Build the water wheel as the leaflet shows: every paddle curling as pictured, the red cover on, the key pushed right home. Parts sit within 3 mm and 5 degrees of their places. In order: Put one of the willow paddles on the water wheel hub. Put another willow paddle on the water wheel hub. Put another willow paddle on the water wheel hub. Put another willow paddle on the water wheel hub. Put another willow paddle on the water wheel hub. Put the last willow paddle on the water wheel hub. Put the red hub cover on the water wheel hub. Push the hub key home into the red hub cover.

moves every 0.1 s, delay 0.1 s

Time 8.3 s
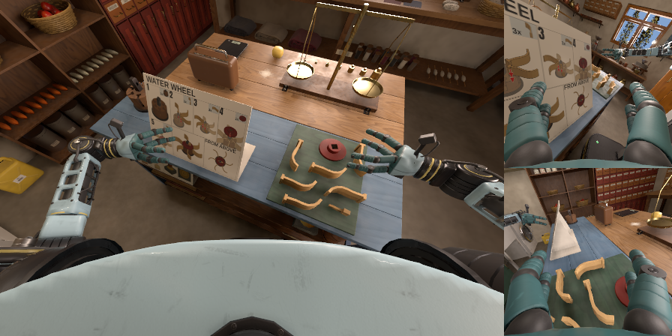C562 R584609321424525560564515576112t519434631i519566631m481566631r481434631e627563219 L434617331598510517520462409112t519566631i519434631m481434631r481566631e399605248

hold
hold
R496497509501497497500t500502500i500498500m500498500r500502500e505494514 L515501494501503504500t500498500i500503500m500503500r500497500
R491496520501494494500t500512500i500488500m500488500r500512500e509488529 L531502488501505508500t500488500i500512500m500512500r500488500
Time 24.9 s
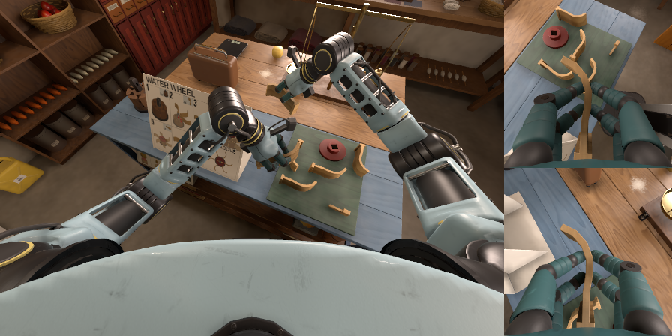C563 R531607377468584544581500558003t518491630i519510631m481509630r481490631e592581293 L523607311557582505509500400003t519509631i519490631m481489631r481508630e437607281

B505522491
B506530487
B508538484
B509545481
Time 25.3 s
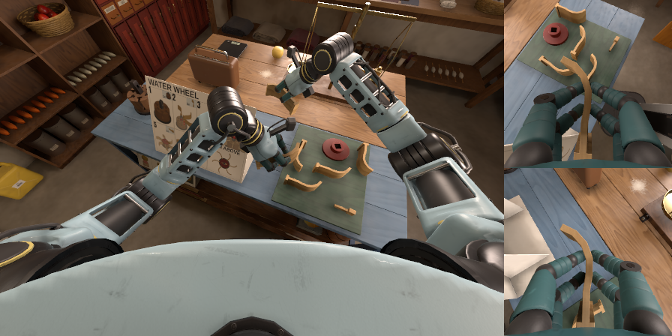C563 R531607377468584545581500558003t518491630i519510631m481509630r481490631e591581293 L522607311557582505509500400003t519509631i519490631m481489631r481508630e436607281

B511551479
B512556476
Ri499465475r499534476 B513560474
B514564472
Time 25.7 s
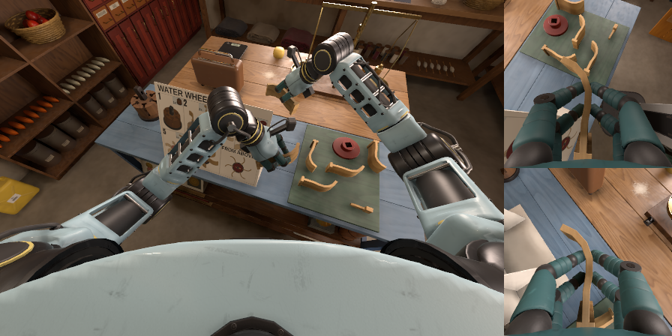C562 R531607377468584545581500558003t518491630i519510631m481509630r481490631e592582293 L523607311557582505509500400003t519509631i519490631m481489631r481508630e436607281

R499499499 B515568471
B516571470
B516573470
B516573469
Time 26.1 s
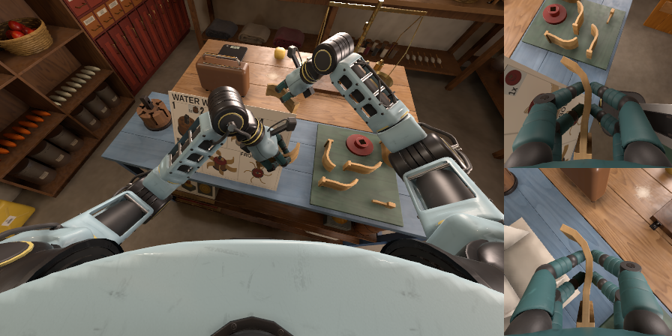C562 R531607377468584545581500558003t518491630i519510631m481509630r481490631e592582293 L523607311557582505509500400003t519509631i519490631m481489631r481508630e436607281

B516573469
Lt499479489i501535475m501536474r501469479 B516572469
B515570470
Li501535476m501536475r501469480 B515567471
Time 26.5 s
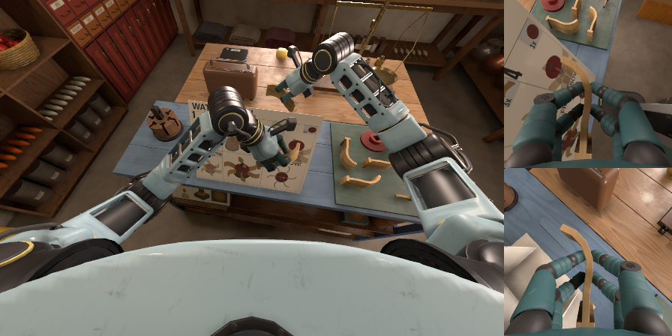C562 R532607377468584545581500558003t518491630i519510631m481509630r481490631e592581293 L523607311557582505509500400003t519509631i519490631m481489631r481508630e437607281

Li501535476m501535475r501469480 B514564473
Li501535476m501535475r501469480 B513560475
Li501535476m501536475r501469480 B511554477
Li501535476m501536475r501469480 B510548480
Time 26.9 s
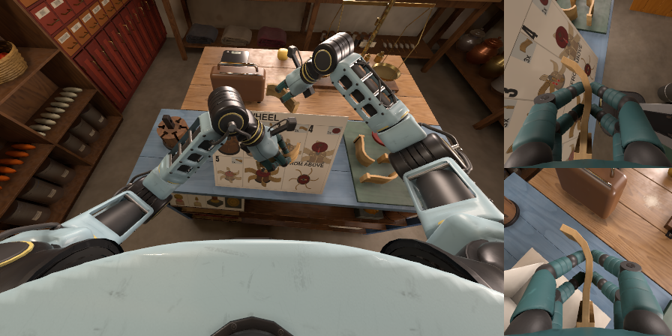C563 R532607377468584545581500558003t518491630i519510631m481509630r481490631e593581293 L523607311557582505509500400003t519509631i519490631m481489631r481508630e437607281

Li501535476m501536475r501469480 B509542482
Li501535476m501536475r501469480 B508536485
Li501535476m501536475r501469480 B506529488
Li501535476m501536475r501469480 B504521491
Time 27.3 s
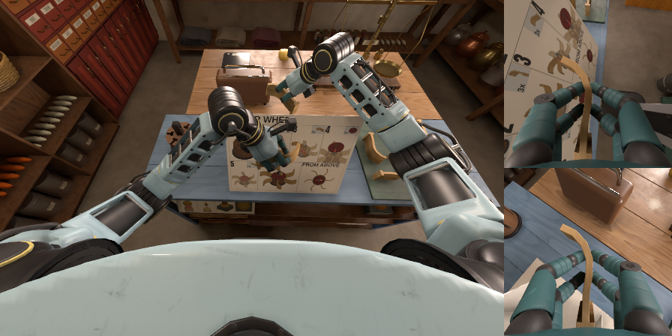C563 R532607377468584545581500558003t518491630i519510631m481509630r481490631e593581293 L523607311557582505509500400003t519509631i519490631m481490631r481508630e437607281

Rt501518491i499465475m499468479r499534476 Li501535476m501536474r501469479 B502512494
hold
hold
hold
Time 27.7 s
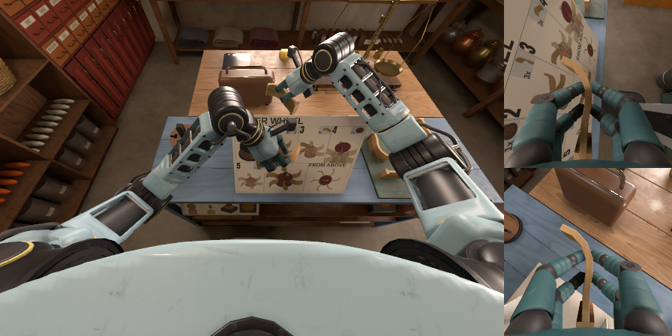C563 R532607377468584545581500558003t518491630i519510631m481509630r481490631e593581293 L523607311557582505509500400003t519509631i519490631m481490631r481508630e438607281

hold
hold
hold
hold
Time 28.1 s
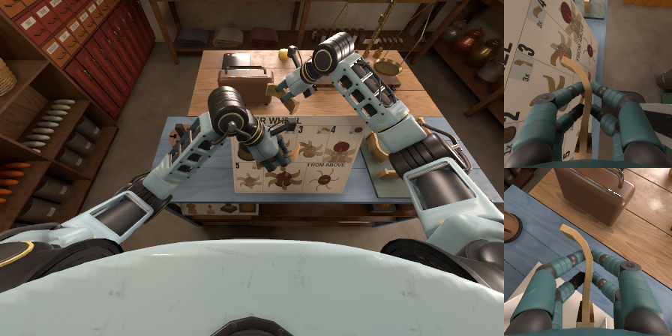C563 R532607377468584545581500558003t519491630i519510631m481509630r481490631e592581293 L523607311557582505509500400003t519509631i519490631m481490631r481508630e437607281

hold
L498483500502497500500
L496466503504493499500e498483519
L490449510505489499500e493470531
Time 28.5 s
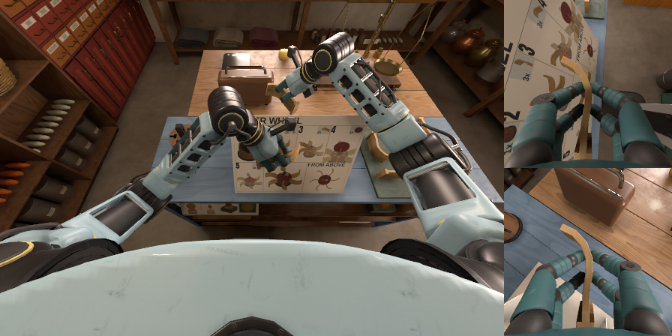C563 R531607377468584545581500558003t519491630i519510631m481509630r481490631e592581293 L523606311557582505509500400003t519509631i519490631m481490631r481508630e437607281

L484443517506487499500e483457538
L475445527505486499500e476454534
L467451535505485499500e475462524
L460462542504485499500e476474512
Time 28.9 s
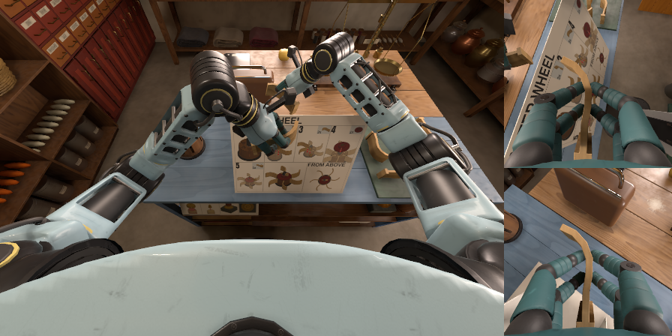C563 R531607377468584545581500558003t519491630i519510631m481509630r481490631e592581293 L518589316556581518522506403003t519509631i519490631m481490631r481508630e433595292

L455472546504485499500e476484504
L452482548504485499500e474490498
L450491549503485499500e473495494
L448498549502485499500
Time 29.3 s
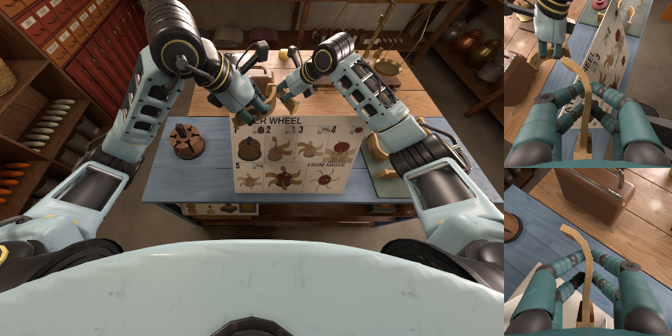C563 R532607377468584545581500558003t519491630i519510631m481509630r481490631e592582293 L505579331553579530538509408003t519509631i519490631m481490631r481508630e425588295

L447505548501485499500
L447511547500485500500
L447516546500484500500
L447522544499484501500e483503488
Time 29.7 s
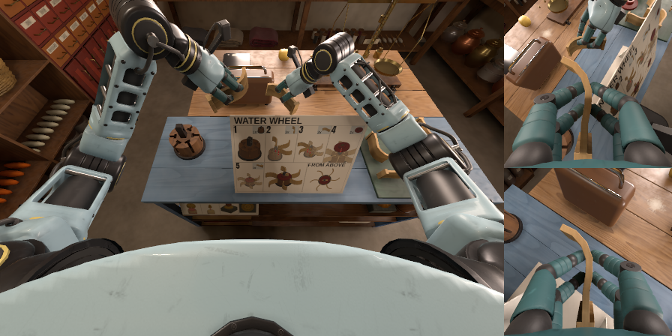C563 R532607377468584545581500558003t519491630i519510631m481509630r481490631e592581293 L488579348548578539553510416003t519509631i519490631m481490631r481508630e416587292

L447526542499484501500e486505488
L449531539498485501500
L450535537497485501500
L452540534496485501500
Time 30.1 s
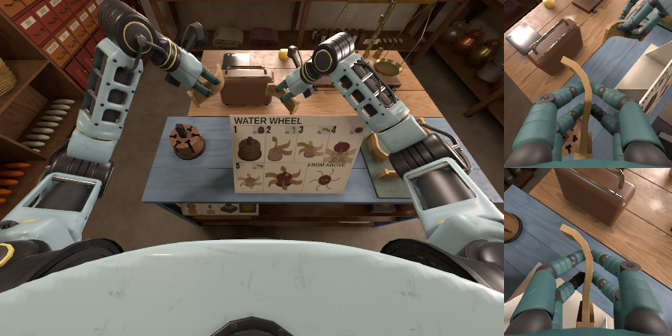C563 R532607377468584545581500558003t519491630i519510631m481509630r481490631e592582293 L471587362541579546567508426003t519509631i519490631m481490631r481508630e411588288

Ri499465474m499468479r499534476 L454544532496484502500
L457549529496484502500
L460554526495485503500
L465559521494485503500e506510497
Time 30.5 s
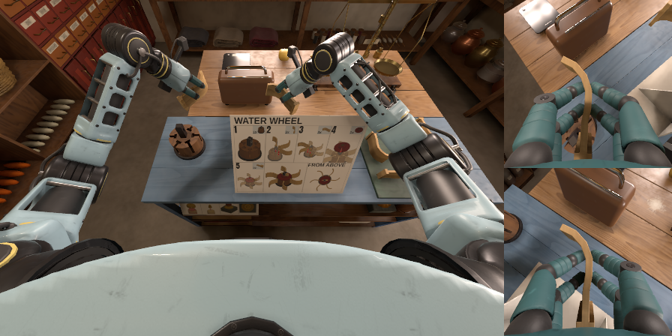C563 R532607377468584545581500558003t519491630i519510631m481509630r481490631e593581293 L456600374532582548578506438003t519509631i519490631m481490631r481508630e408589285

L471561517494485503500e510511499
L480558511494487503500e512511500
L487552507495489503500e512509501
L494541502496491503500
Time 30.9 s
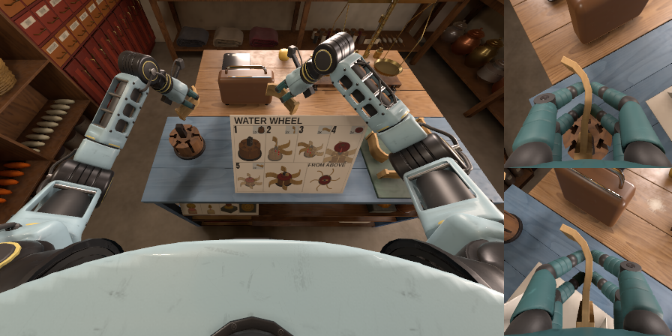C563 R532607377468584545581500558003t519491630i519510631m481509630r481490631e593581293 L445619381522586546587503451003t519509631i519490631m481490631r481508630e410592284

L498532500496493503500
L500519499
L501509499
hold
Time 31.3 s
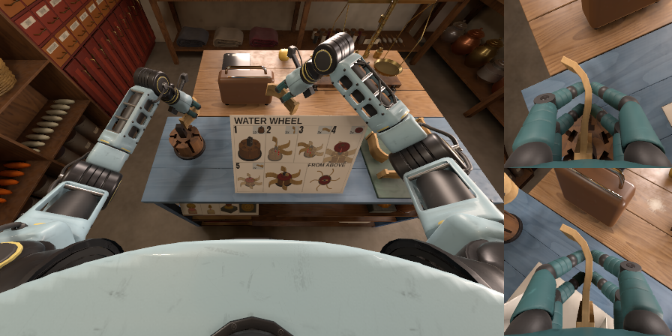C563 R532607377468584545581500558003t519491630i519510631m481509630r481490631e593582293 L443631382516589543591504459003t519509631i519490631m481490631r481508630e413594285

hold
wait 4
L501499498
hold
L501499498
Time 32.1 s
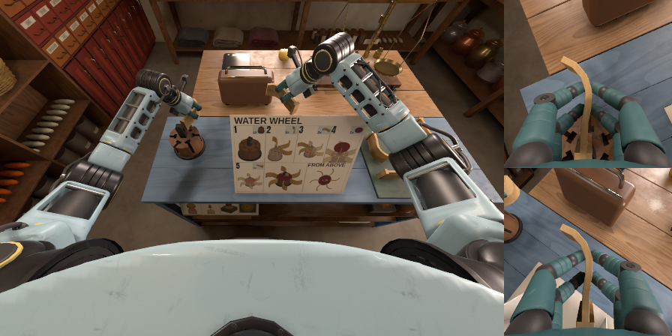C563 R532607377468584545581500558003t519491630i519510631m481509630r481490631e593581293 L443632382515589543591504459003t519509631i519490631m481490631r481508630e413594285

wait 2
Rt501518492i499465474m499468479r499535475 L503498501500500499500
L506498503
L506498503500500498500
hold
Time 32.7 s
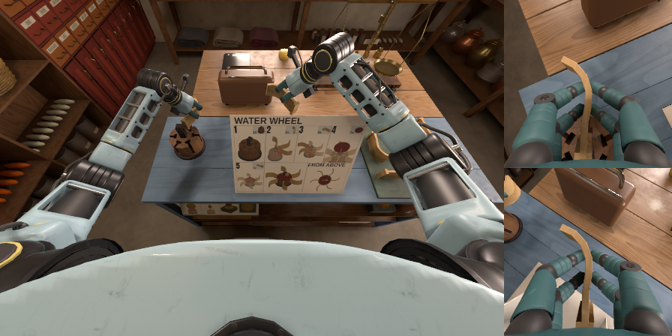C563 R532607377468584545581500558003t519490630i519510631m481509630r481490631e593582293 L444632382516589543591503459003t519509631i519490631m481490631r481508630e414594285

hold
hold
hold
L500502499
L499506499
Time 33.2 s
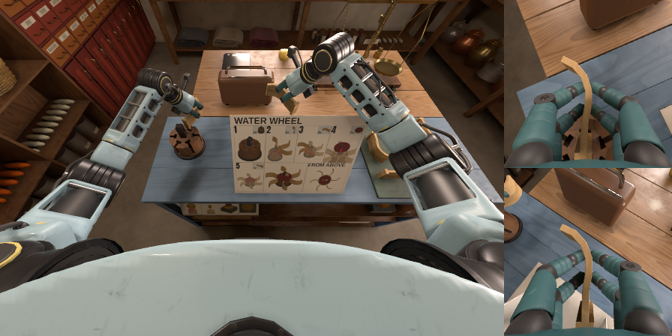C563 R532607377468584545581500558003t519490631i519510631m481509630r481490631e593582293 L445632383517589543591502459003t519509631i519490631m481490631r481508630e414594286

L499508499
L500508499
L500507499
L500507498
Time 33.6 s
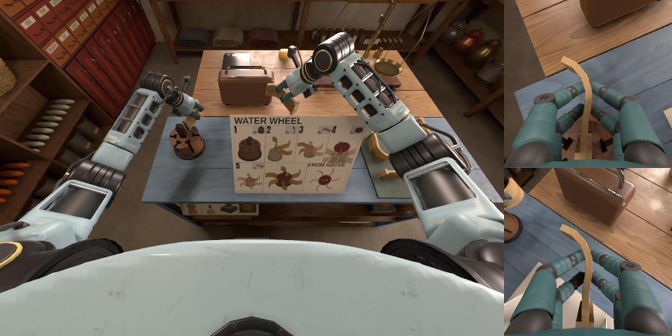C563 R532607377468584545581500558003t519490631i519510631m481509630r481490631e593581293 L445634383517589543591502459003t519509631i519490631m481490631r481508630e414594285

L500507499
L500507499
hold
hold
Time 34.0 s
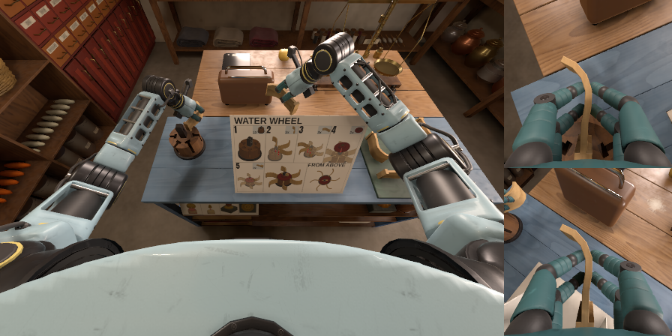C563 R532607377468584545581500558003t519490631i519510631m481509630r481490631e593582293 L444637383517589543591502459003t519509631i519490631m481490631r481508630e415595285

hold
hold
L500506498
L500513499
L500519499
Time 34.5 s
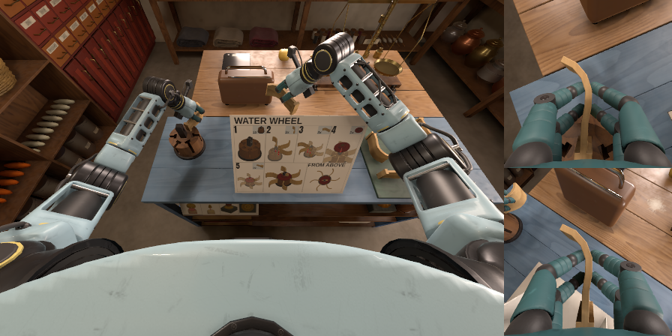C563 R532607377468584545581500558003t519490631i519510631m481509630r481490631e593582293 L444638383517589543591502459003t519509631i519490631m481490631r481508630e415595285

L500520499
L500518498
L500515498
L501510498t499479489i501534476m501536473r501469479
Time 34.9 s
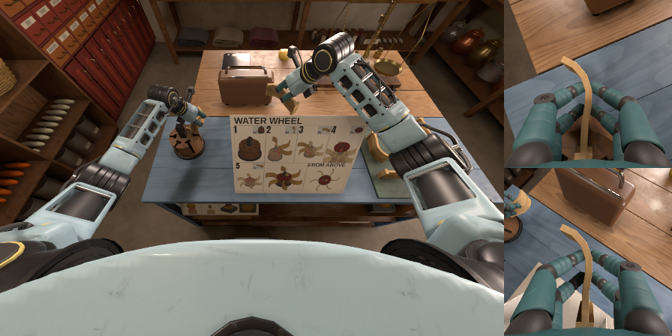C563 R532607377468584545581500558003t519490631i519510631m481509630r481490631e593581293 L444645383517589543591502459003t519509631i519490631m481490631r481508630e416596284

L501506499t500484493i501527484m501529482r501476486
Lt500494498i500510496m500511495r500491496
L500501499t500501500i500499500m500499500r500501500
Lt500503500i500497500m500497500r500503500
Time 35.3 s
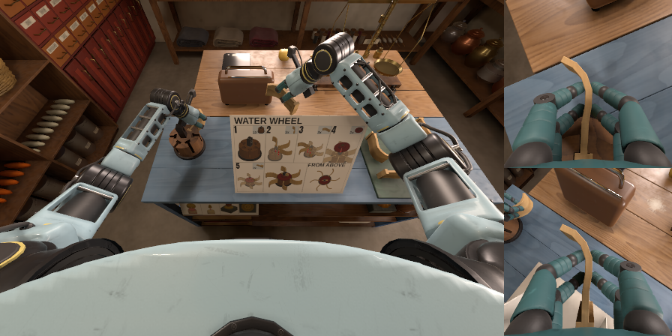C563 R532607377468584545581500558003t519490631i519510631m481509630r481490631e593582293 L444647383517589543591502459005t519510632i519489631m481489631r481509631e417597284

Lt500505500i500495500m500495500r500505500
Lt500509499i500491500m500491500r500509500
Li500493500m500493500
Lt500504500i500497500m500497500
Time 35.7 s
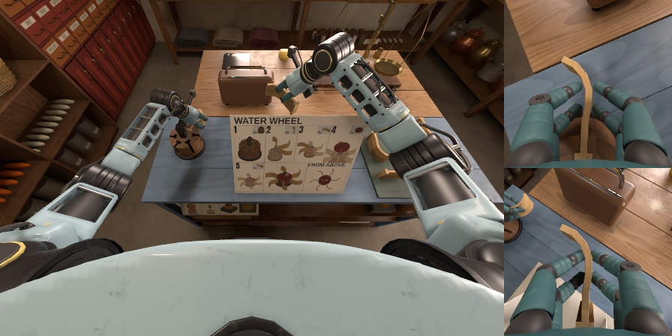C563 R532607377468584545581500558003t519490631i519510631m481509630r481490631e593581293 L444647383517589543591502459019t519517631i519482631m481482631r481516631e417597284

Lt500501500
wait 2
L500485499
L500471498e498496502
L502456496501504499500
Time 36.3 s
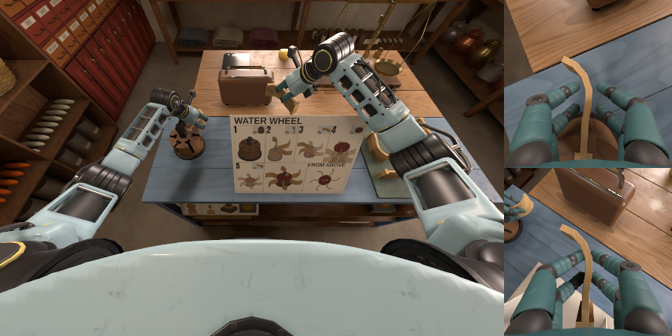C563 R532607377468584545581500558003t519490631i519510631m481509630r481490631e593581293 L444647383517589543591502459023t519520631i519480631m481480631r481520631e416597284

Rt500519490i499465474m499469479r499535475 L504449492503508498500
L507447484505513496500
L511449477506516495500
L513453472506518494500
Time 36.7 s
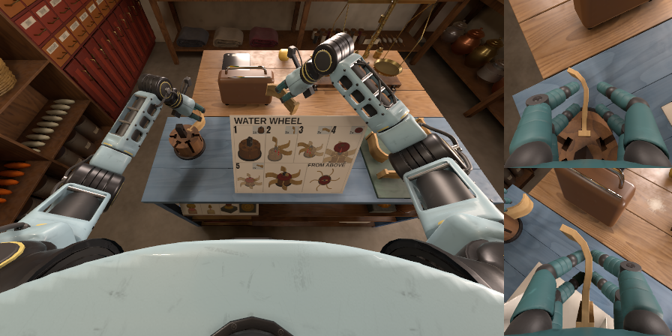C563 R532607377468584545581500558003t518490630i519510631m481509630r481490631e592582293 L446632381522587544588502453023t519520631i519481631m481480631r481520631e412595283

L514459471505518494500e484499488
L511472478503513496500
hold
L503495495
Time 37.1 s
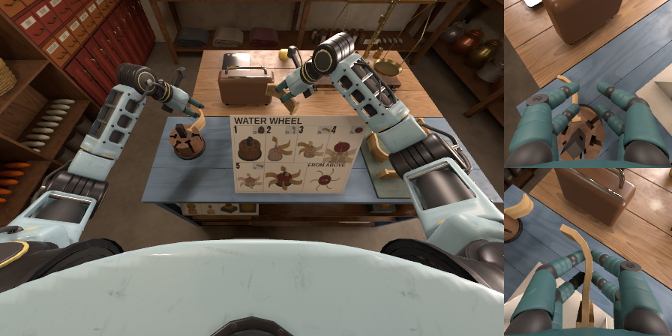C563 R532607377468584545581500558003t518490630i519510631m481509630r481490631e593582293 L450618373535582545578501438023t519520631i519481631m481480631r481520631e406594279

L501498498500502499500
hold
hold
L500499499500500500500
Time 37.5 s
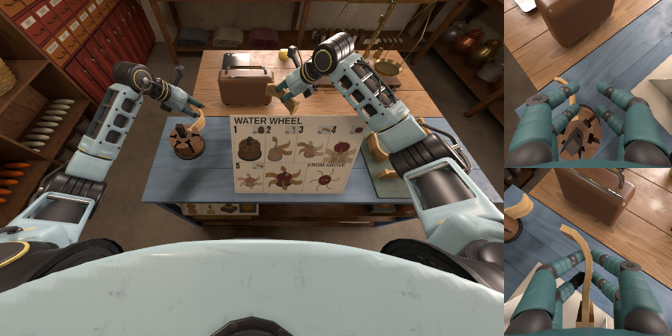C563 R532607377468584545581500558003t518490630i519510631m481509630r481490631e592581293 L451617371537582544576500435023t519520631i519481631m481480631r481520631e406594278

B500502500
B500509500
B500519500
B500529500
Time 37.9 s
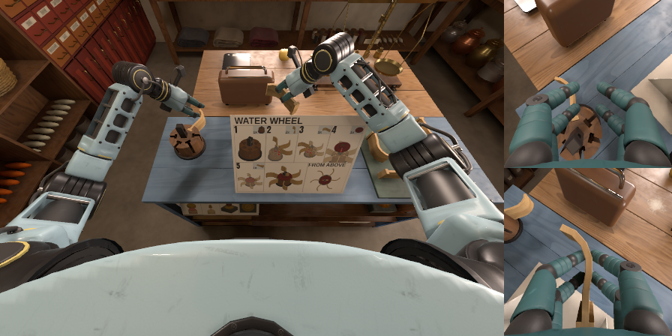C563 R531607377468584545581500558003t518490630i519510631m481509630r481490631e591582293 L450616371537582544576500435023t519520631i519481631m481480631r481520631e404594279

B500539500
B499548499
B499555499
B500560499
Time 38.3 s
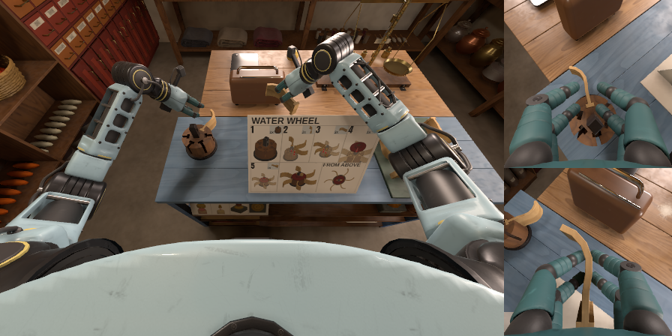C563 R531607377468584545581500558003t518490630i519510631m481509630r481490631e592581293 L450616371537582544576500435023t519520631i519481631m481480631r481520631e405594278

B500564500
B499566500
B499567500
B500567499
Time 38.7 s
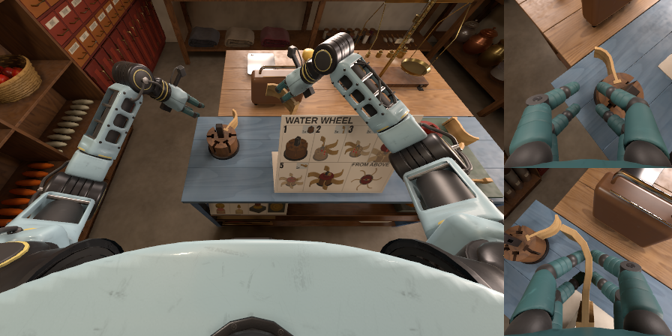C563 R532607377468584545581500558003t518490630i519510631m481509630r481490631e592581292 L451617371537582544576500435023t519520631i519481631m481480631r481520631e405594278

B500565499
B500561499
B500555500
B500548500
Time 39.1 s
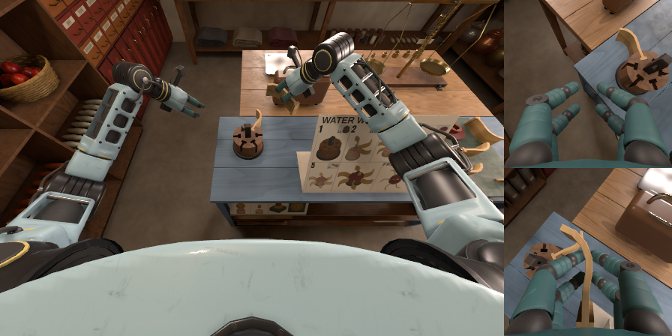C563 R532607377468584545581500558003t518490630i519510631m481509630r481490631e593582293 L451617371537582544576500435023t519520631i519481631m481480631r481520631e406594279

B499540500
Ri499465474m499469480r499535475 B499531500
B500521500
B500510500
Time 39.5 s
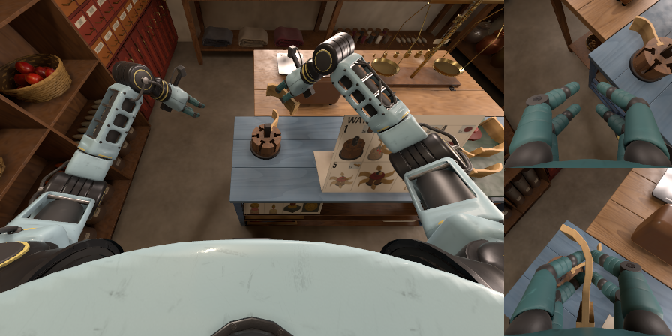C563 R532607377468584545581500558003t518490630i519510631m481509630r481490631e594581293 L451617371537582544576500435023t519520631i519481631m481480631r481520631e407594279

hold
hold
hold
hold
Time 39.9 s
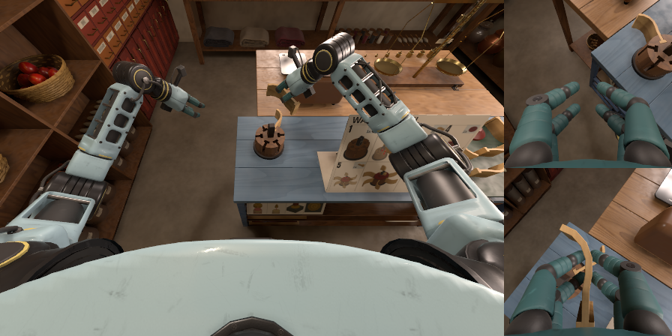C563 R532607377468584545582500558003t518490630i519510631m481509630r481490631e593582292 L451616371537582544576500435023t519520631i519481631m481480631r481520631e406594279

hold
hold
hold
hold
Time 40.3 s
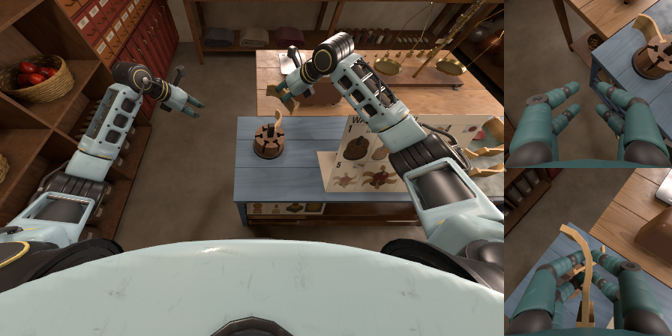C563 R532607377468584545581500558003t518490630i519510631m481509630r481490631e593582293 L451617371537582544576500435023t519520631i519481631m481480631r481520631e406594278

R498486499
R493471500499500499500
R483456502498500499500t501518491i499465474m499469480r499535474
R473452504497500498500
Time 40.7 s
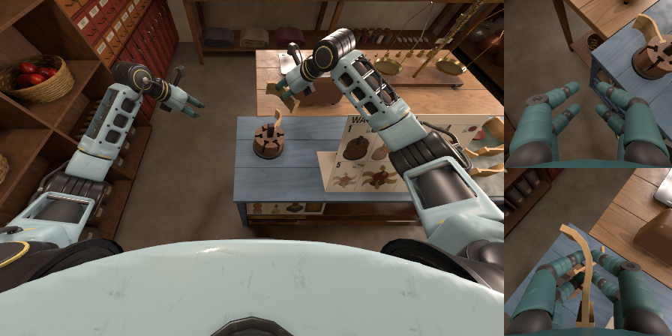C563 R531604377468584545581500558003t518490630i519510631m481509630r481490631e592580294 L451616371537582544576500435023t519520631i519481631m481480631r481520631e405594278

R461464506
R452484508498500498500
R455513507498500498500
R463537506498500498500
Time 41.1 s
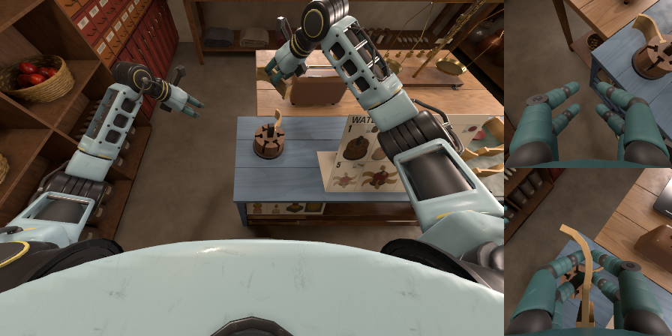C563 R520592380470586542581500558003t519490630i519510631m481509630r481490631e581573301 L451616371537582544576500435023t519520631i519481631m481480631r481520631e406594279

R475554504498500498500
R483563502e485519496
R490565500498500499500
R495564499
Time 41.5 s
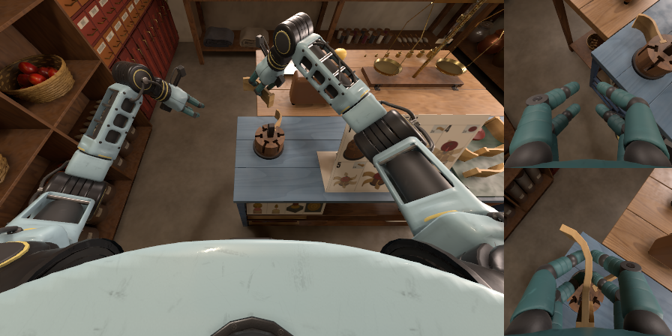C563 R510606382472588539581500558003t519490630i519510631m481509630r481490631e572576302 L451617371537582544576500435023t519520631i519481631m481480631r481520631e406594278

R497556499499500499500
R499547498499500499500
R500536498
R501526498
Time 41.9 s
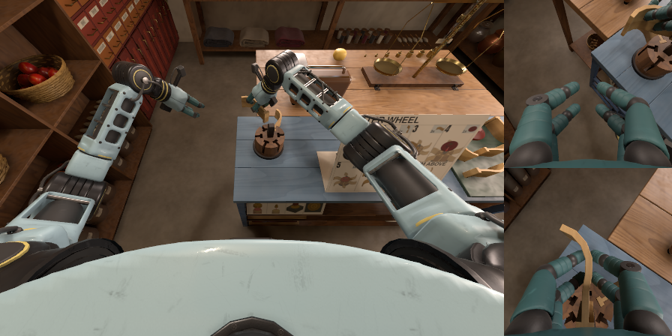C563 R508625382473589537581500558003t519490630i519510631m481509630r481490631e569582300 L451617371537582544576500435023t519520631i519481631m481480631r481520631e406594278

R501516498
R501507499500500500500
hold
hold
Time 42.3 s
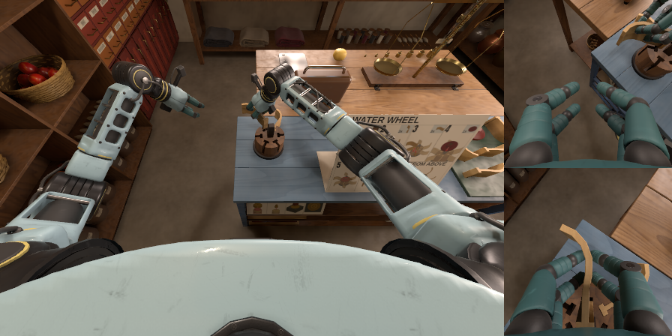C563 R508632382473589537581500558003t519490630i519510631m481509630r481490631e568584299 L451617371537582544576500435023t519520631i519481631m481480631r481520631e406594278

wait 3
R502499499
hold
hold
R502499498i499465474m499469480r499535474
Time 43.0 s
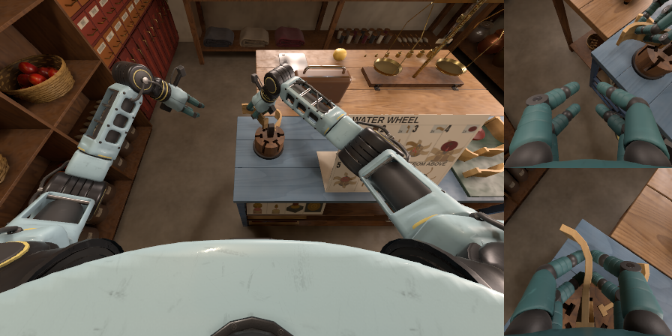C563 R508632382473589537581500558003t519490630i519510631m481509630r481490631e568584299 L451617371537582544576500435023t519520631i519481631m481480631r481520631e406594278

Ri499465474m499469480r499535474
Ri499465474m499469480r499535474
Ri499465474m499469480r499535474
R501500499i499465474m499469480r499535474
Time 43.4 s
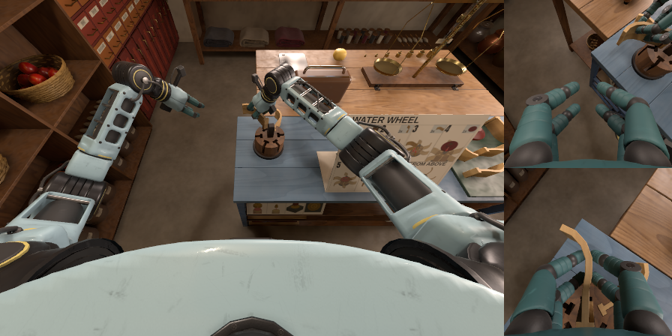C563 R508632382473589537581500558003t519490630i519510631m481509630r481490631e568584299 L451617371537582544576500435023t519520631i519481631m481480631r481520631e406594278

R500504499500500501500i499465474m499469480r499535474
R500507499i499465474m499469480r499535474
R500509499i499465474m499469480r499535474
R500508499500500501500i499465474m499469480r499535474
R500507498i499465474m499469480r499535474
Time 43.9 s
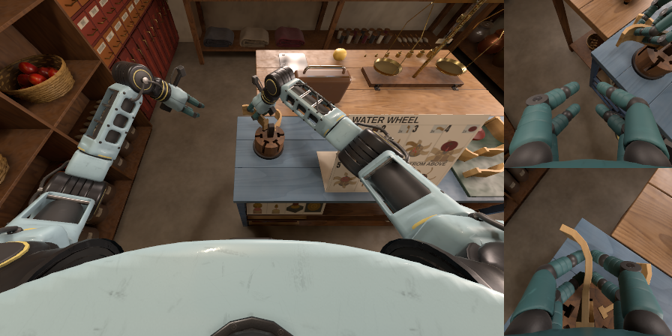C563 R508634382473589537581501558003t519490630i519510631m481509630r481490631e568585299 L451617371537582544576500435023t519520631i519481631m481480631r481520631e406594278

R501507498i499465474m499469480r499535474
R501507498i499465474m499469480r499535474
R501507499i499465474m499469480r499535474
Ri499465474m499469480r499535474
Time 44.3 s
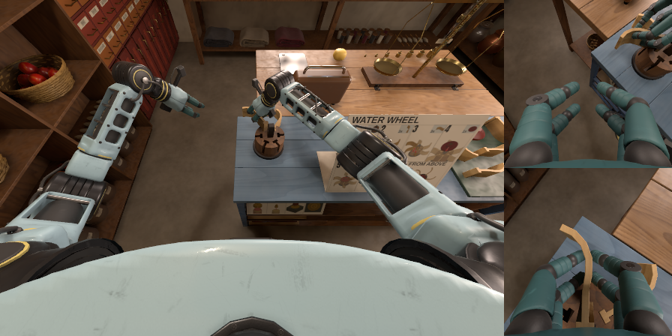C563 R508637382472589536581502558003t519490630i519510631m481509630r481490631e567586298 L451617371537582544576500435023t519520631i519481631m481480631r481520631e406594278

Ri499465474m499469480r499535474
Ri499465474m499469480r499535474
Ri499465474m499469480r499535474
Ri499465474m499469480r499535474
Ri499465474m499469480r499535474
R501503499i499465474m499469480r499535474
R501510498i499465474m499469480r499535474
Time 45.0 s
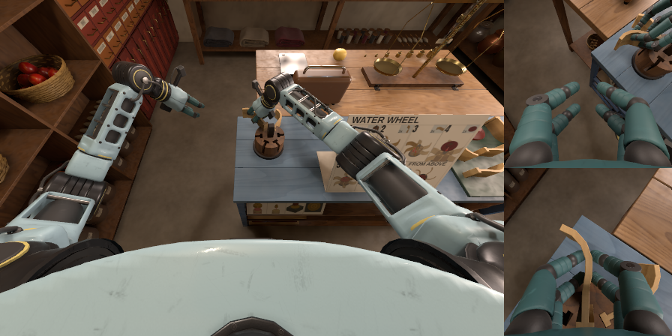C563 R508638382472589537581501558003t519490630i519510631m481509630r481490631e567586298 L451617371537582544576500435023t519520631i519481631m481480631r481520631e406594278

R501517498i499465474m499469480r499535474
R501520498i499465474m499469480r499535474
R501519499i499465474m499469480r499535474
R501516499i499465474m499469480r499535474
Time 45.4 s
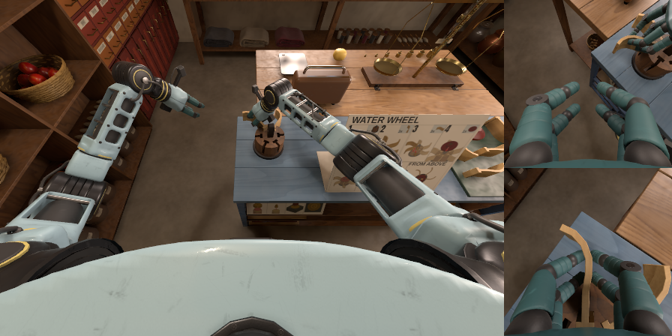C563 R508643382472589536581502558003t519490630i519510631m481509630r481490631e566588298 L451617371537582544576500435023t519520631i519481631m481480631r481520631e406594278

R501512499i499465474m499469480r499535474
R500508498i499465474m499469480r499535474
Rt500510496i499480489m499483492r499520489
Rt500501500i500501500m500499500r500499500
